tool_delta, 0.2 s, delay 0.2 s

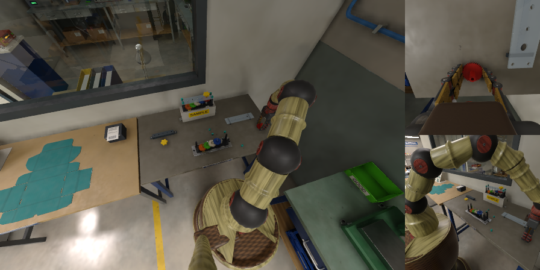R 465 870 647, 0 100 -1, -28 1 96, 52. Base. Camera 892, 0 84 54, 100 0 0

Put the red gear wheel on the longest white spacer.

R501500496500500500491 B500500500
